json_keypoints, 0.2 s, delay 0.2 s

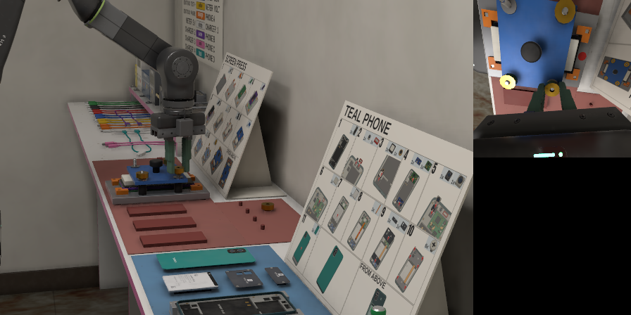R 553 -23 76, 0 0 -100, 98 21 0, 25. Base. Camera 206 -1673 498, 27 93 -23, 96 -28 1
{"arm": {"points": [552.9, -22.8, 195.5, 531.2, -27.3, 75.5, 575.1, -17.7, 75.6]}, "base": [0.0, 0.0, 0.000]}

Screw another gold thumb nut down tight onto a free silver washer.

{"arm": {"points": [552.1, -22.8, 190.8, 542.4, -24.7, 70.7, 562.0, -20.4, 70.8]}, "base": [0.0, -0.1, 0.000]}
